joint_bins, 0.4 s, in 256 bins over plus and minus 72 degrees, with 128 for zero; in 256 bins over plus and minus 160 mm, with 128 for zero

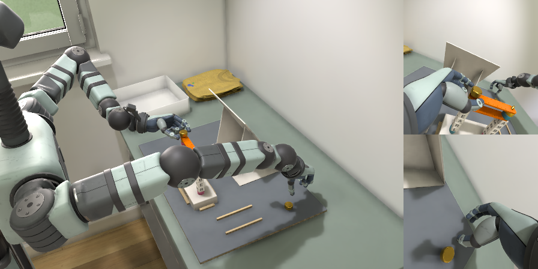R joints 104 7 20 41 8 -29 -31, 732 -180 814, 0 0 -100, 96 29 0, 39, tips 12 13 105, 20 65 105, 5 65 105, -8 34 55. L joints 111 55 46 140 -24 50 -15, 475 59 951, 38 -89 -25, -92 -39 -1, 20, tips 13 -17 104, 13 -62 105, 6 -36 62, -8 -33 55. Torso joints 612. Base. Camera 187 -862 1629, 29 76 -58, 91 -40 -7

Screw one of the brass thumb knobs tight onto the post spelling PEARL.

128 128 128 128 128 128 128 124 128 128 128 128 128 128 128 128 128 128 128 128 123 128 129 128 119 129 121 65 128 128 128 128 128 128 128 128 128 128 128 128 128 128 128 128
